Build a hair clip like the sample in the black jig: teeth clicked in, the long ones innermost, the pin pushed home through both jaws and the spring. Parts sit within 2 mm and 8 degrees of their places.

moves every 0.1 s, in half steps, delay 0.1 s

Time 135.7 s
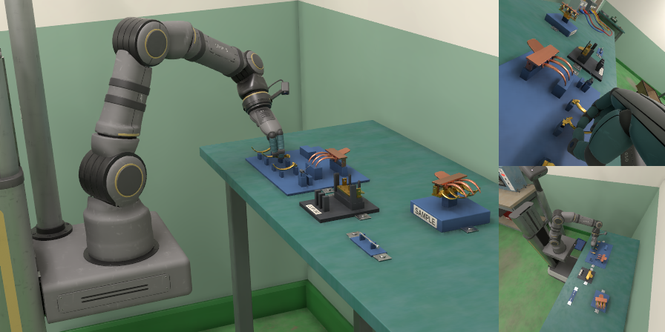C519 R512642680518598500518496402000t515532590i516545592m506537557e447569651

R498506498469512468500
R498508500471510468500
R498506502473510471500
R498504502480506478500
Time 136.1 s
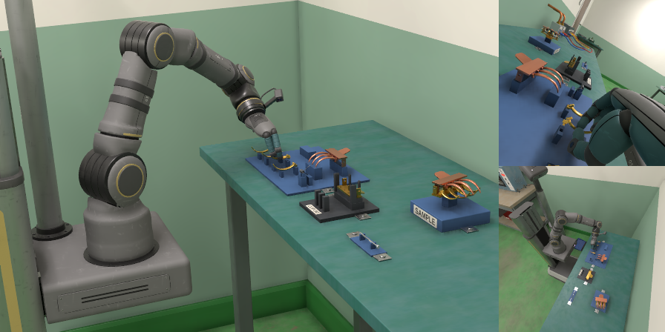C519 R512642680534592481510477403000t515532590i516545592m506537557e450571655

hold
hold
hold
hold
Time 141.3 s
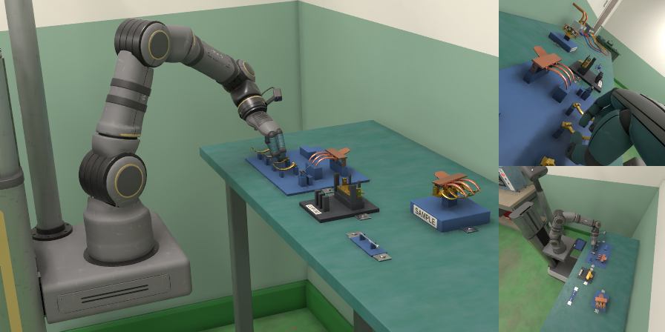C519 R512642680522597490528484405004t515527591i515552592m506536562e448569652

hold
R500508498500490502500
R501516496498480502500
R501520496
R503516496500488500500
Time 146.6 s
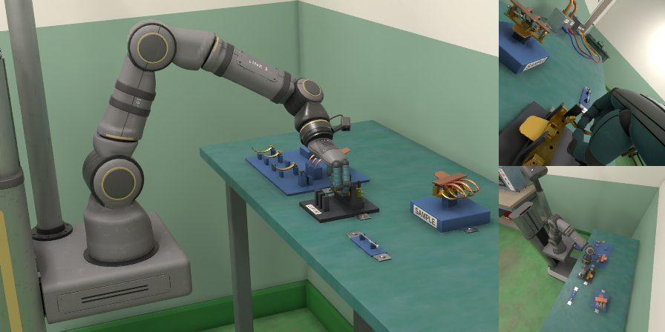C519 R538641616511597480523478405000t515531590i516546592m506536558e454569640

hold
hold
hold
R502500500
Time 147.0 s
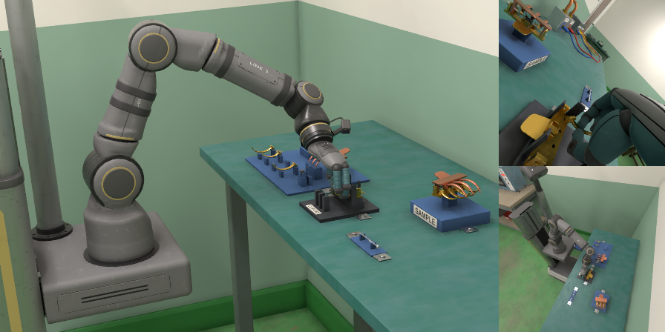C519 R538642616511597480523478405000t515531590i516546592m506536558e454569640

R504500501
R504500499
hold
R503502496
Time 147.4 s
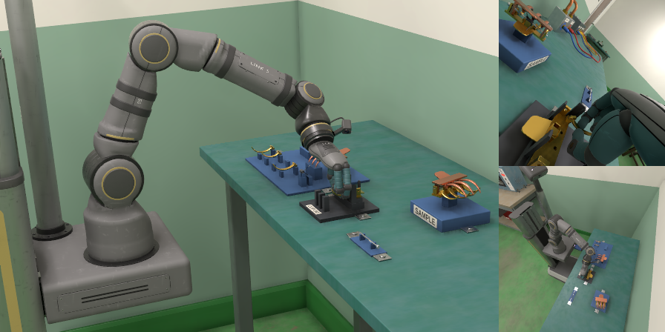C519 R539642616511597480523478405000t515531590i516546592m506536558e454569640

hold
R503502496
hold
R500502498
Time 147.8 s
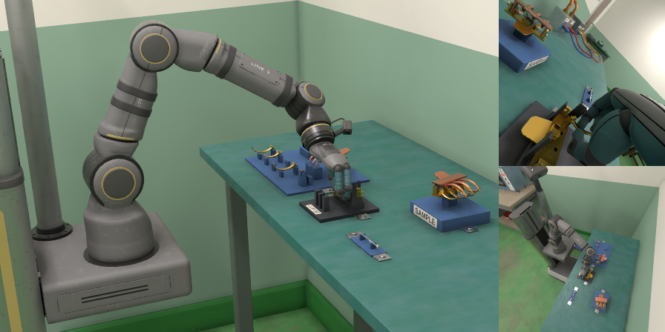C519 R539642616511597480523478405000t515531590i516546592m506536558e455569640

R500502500
hold
hold
hold
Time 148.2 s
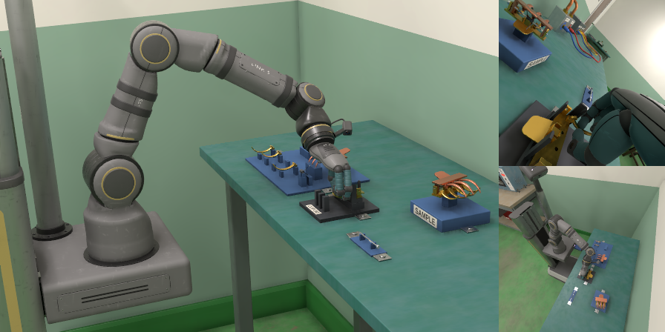C519 R539643616511597480523478405000t515531590i516546592m506536558e455569640

R500502502504500491500
R500502502505500483500
R498504502509500475500
R500504502509498475500
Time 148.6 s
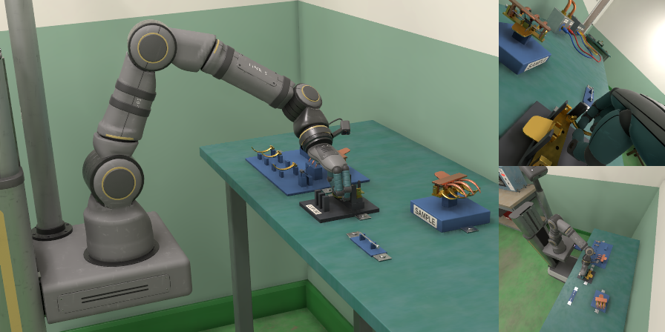C519 R539643616518597482521479405000t515531590i516546592m506536558e453568639

R500504502508500481500
hold
hold
hold
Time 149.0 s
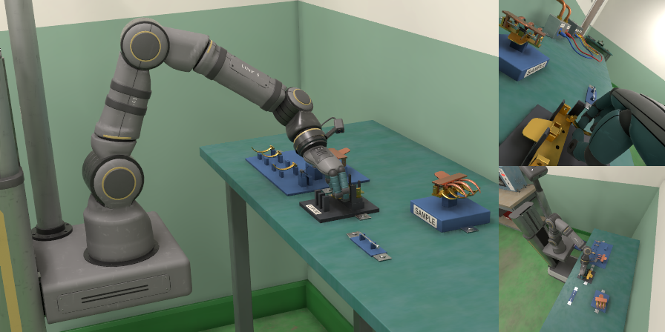C519 R539643616527595485520480404000t515531590i516546592m506536558e451567639

hold
R500500498
R501500496t501502500
Rt500501500i500499500
Rt500499500i500501500
Rt500499500i500502500
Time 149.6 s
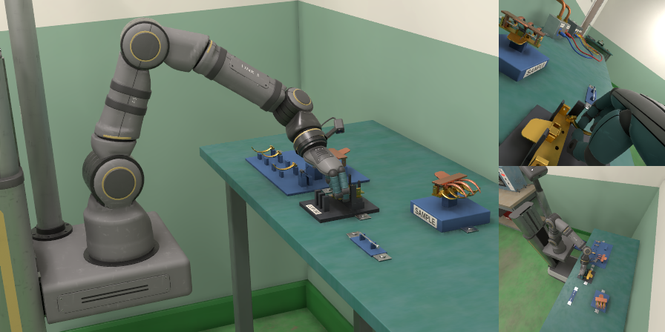C519 R539643616527595485520480404000t515531591i516546592m506536558e450567639

Rt500498500i500502500
Rt500497500i500503500
Rt500496500i500503500
Rt500498499i499504499m500500502
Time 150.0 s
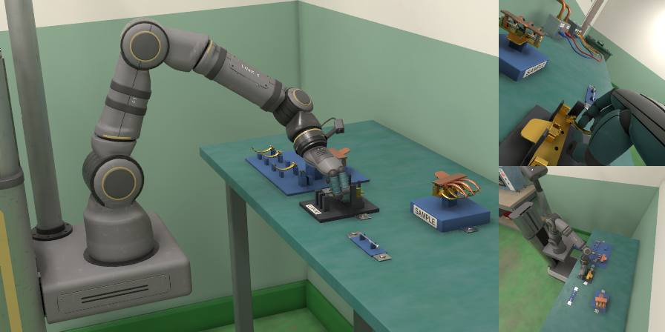C519 R539643616526595485520480404001t515529591i515548592m506536558e450567639

Rm500500503
Rm500500503
R502498500
R502494500m500500502
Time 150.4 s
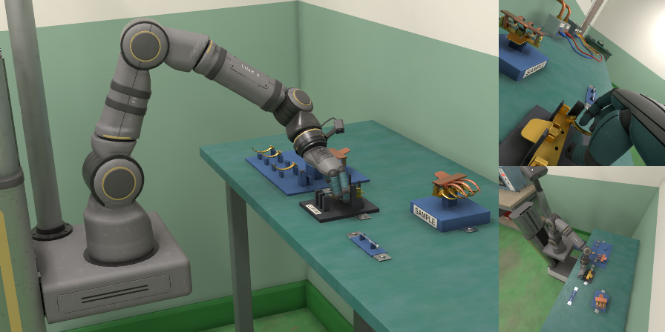C519 R539643616526595485520480404005t515527590i515552591m506536561e450567639

R502490500
R500484500
R500478500
R499466504500498500500
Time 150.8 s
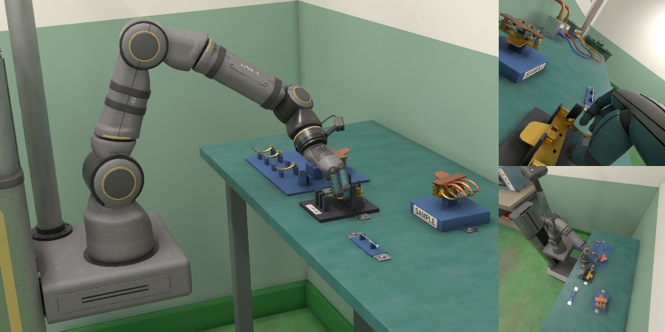C519 R539642616526595485520480404005t515527590i515552592m506536562e450567638

R495458513500498502500
R480462541502498502500
R467472569502498502500
R454486595502498502500
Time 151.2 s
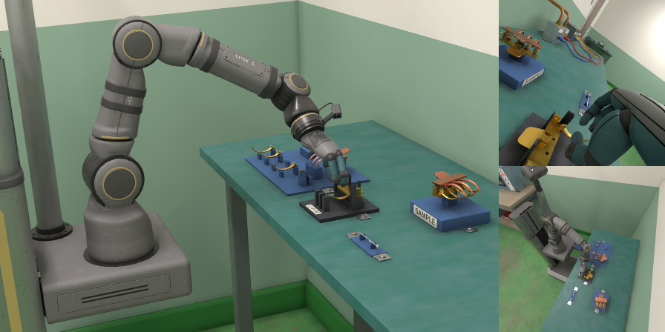C519 R537635622526596486521481404005t515527590i515552592m506536562e446566638

R447494608501498504500
R444498616
R443500618501496504500
R443500620
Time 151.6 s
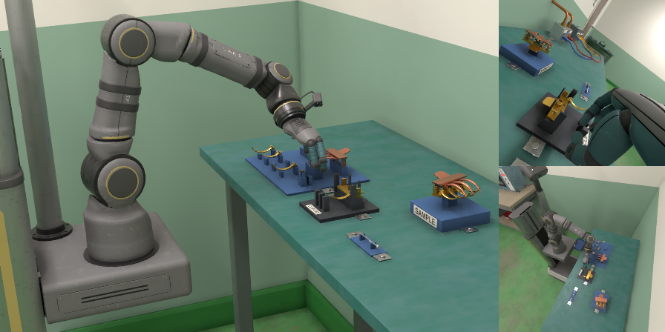C519 R529634638525596487522481404005t515527590i515552592m506536562e443565639

R443500618
R443500618501498504500
R446504612
R454520593501498504500
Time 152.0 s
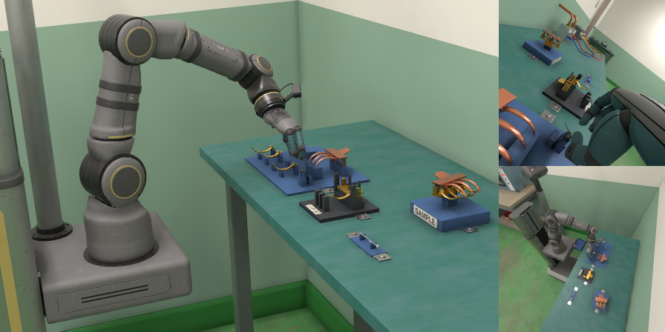C519 R520634657524596488524482405005t515527590i515552592m506536562e442566642

R467538569502498502500
R480548539502498502500
R492544519502496502500
R499528504502498502500
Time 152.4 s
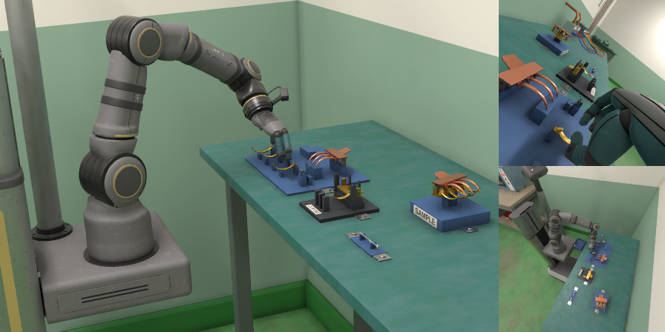C519 R515641669522597489526483405005t515527590i515552591m506536562e446567647

hold
hold
hold
hold
hold
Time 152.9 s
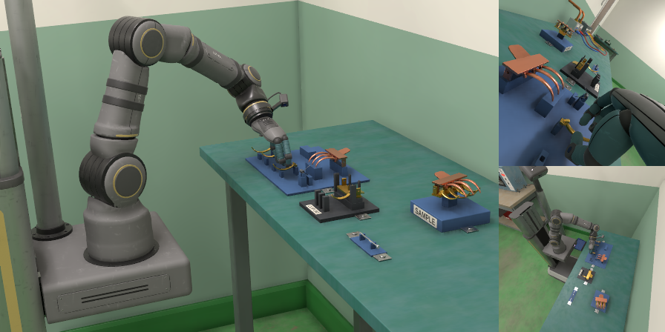C519 R515643669522597489526483405005t515527590i515552591m506536562e446568648

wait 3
R502508498
R502516498500502500500
R504520499
R504516499
hold
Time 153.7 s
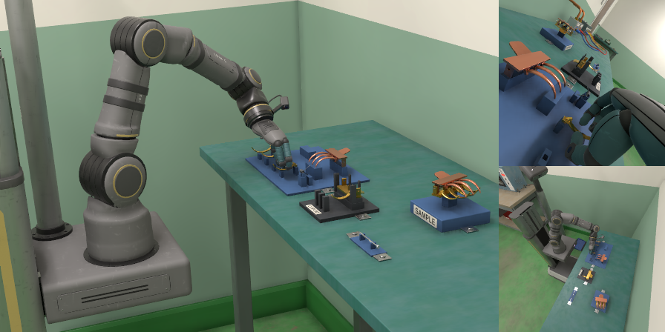C519 R515645669522597489525483405005t515527590i515552591m506536562e447568649

hold
hold
R500500500
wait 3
Rt500502500i500497500
Rt500504500i501495500
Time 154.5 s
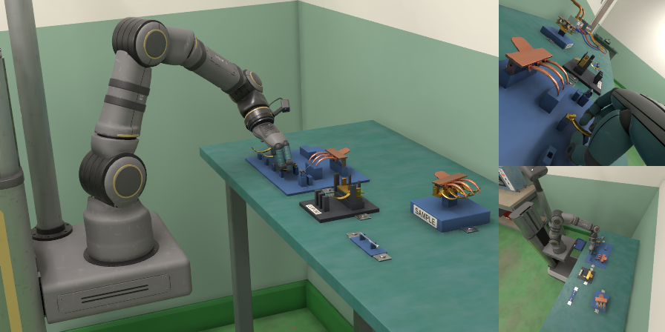C519 R515646669522597489525483405005t515527590i515552591m506536562e448568649

hold
Rt500503500i501495500
Rt500502500i500495500
Rt500503501i500495500
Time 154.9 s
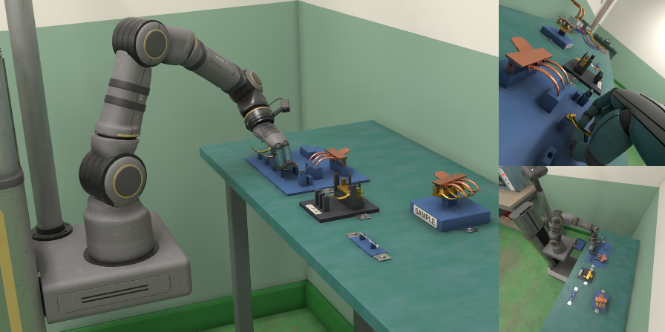C519 R515646669522597489525483405000t515530590i516547592m506536562e448568649

Rt500499500i500499499
Rt500500499i500499498m500500498
Rt501503498i501497498m500500497
R500496500
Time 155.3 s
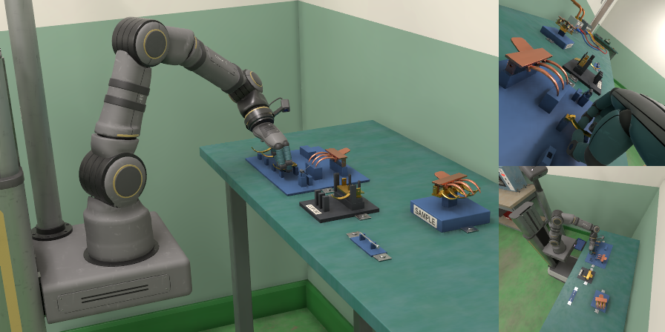C519 R515646669522597489525483405000t515530590i516545591m506536561e447568649

R500488500t500503499m500500498
R502472500499500504500m500500498
R505458497499500506500
R512446482497500507500
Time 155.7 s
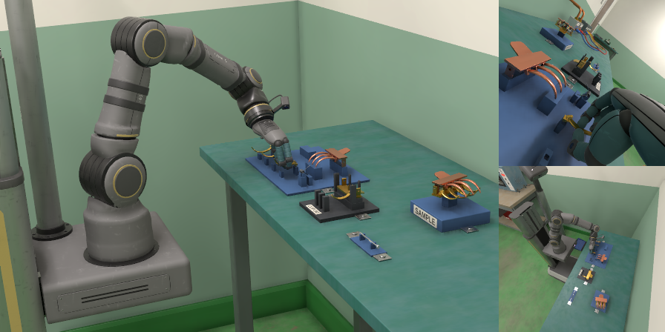C519 R515643669521597489525483405000t515531590i516545592m506536558e447568649

R520442461497500507500
R531456431495500507500
R544476407497500507500
R551492390495500507500
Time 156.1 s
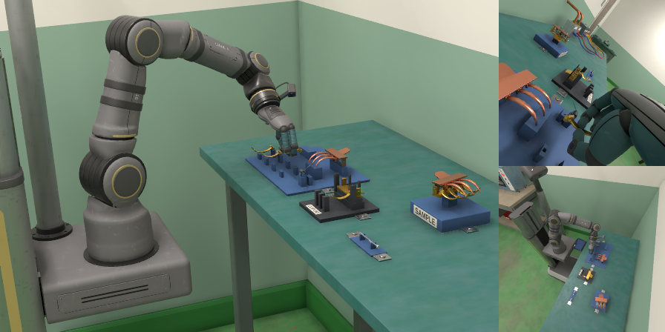C519 R519635660516598486526482405000t514531590i516545592m506536558e445567644

R554498384497500507500
R554500384495500507500
R554500386495500507500
R548500397495500507500
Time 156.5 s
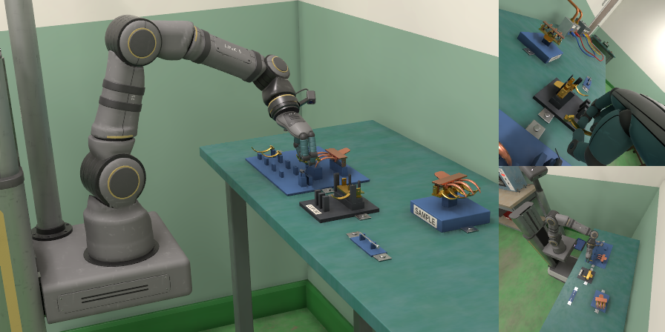C519 R527635641512598484527481406000t514531590i516545592m506536558e446566641

R541500410497500507500
R534500429497498507500
R526498448497498507500
R516498470
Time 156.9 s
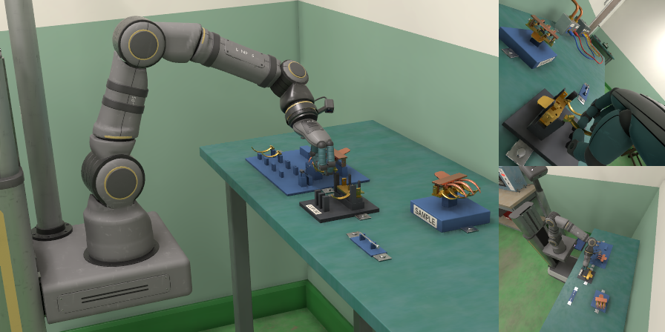C519 R532635629508598483528481406000t514531590i516545592m506536558e448567640

R507500485498500502500
hold
hold
hold
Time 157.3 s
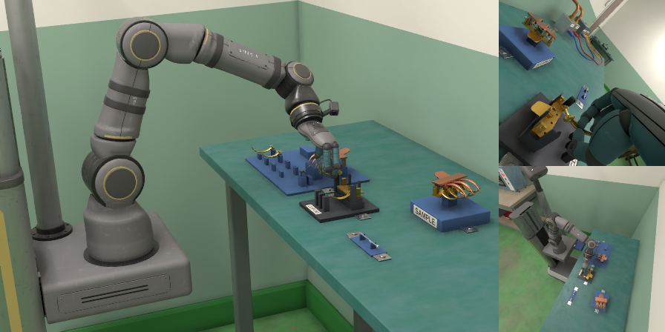C519 R534635626506598481529480406000t514531590i516545592m506536558e449567640

hold
hold
hold
R500500502
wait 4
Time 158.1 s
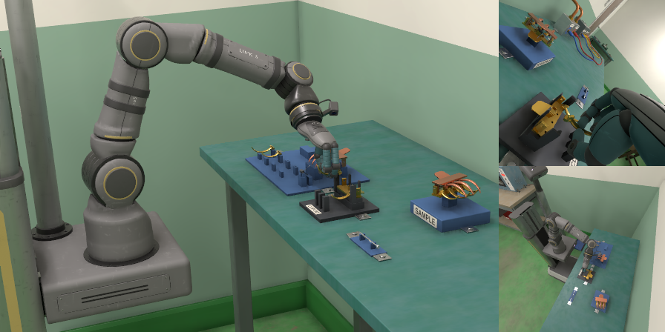C519 R533635626507598481529480406000t514531590i516545592m506536558e449567640

R506506489500502500500
R510514478502504498500
R516522466503506496500
R517526465
R511526472502504498500
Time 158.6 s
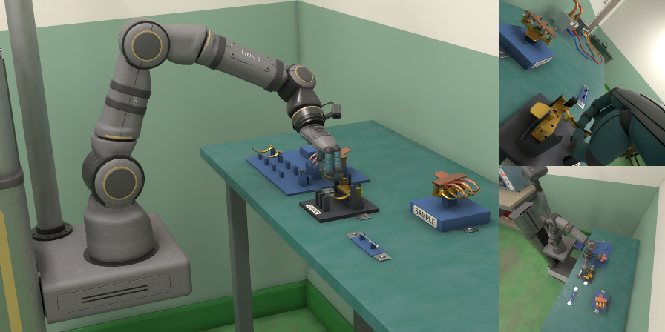C519 R535637624507598482527481406000t514531590i516545592m506536558e450567640

R507524485t502503499i500498499
R503518494
R500514498
R500508498
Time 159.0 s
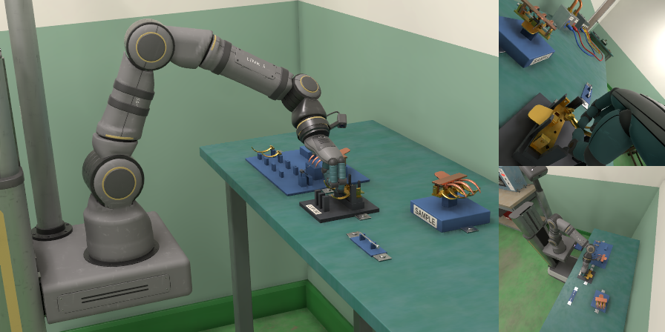C519 R536641620507598483525481405000t515531590i516545592m506536558e453568640

hold
R502502500
hold
hold
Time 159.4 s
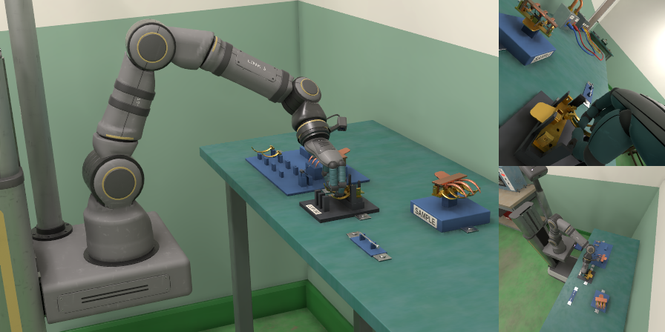C519 R536642620507598483525481405000t516531590i516545592m506536558e453568640

hold
hold
hold
R500500500t499502499
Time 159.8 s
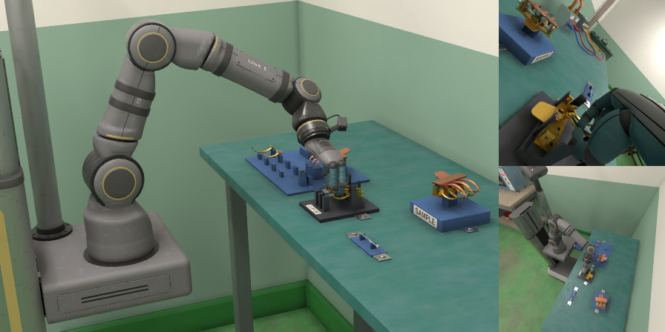C519 R536642620507598483525481405000t516531590i516545592m506536558e453568640

R500500502
hold
R502500500
R502502498
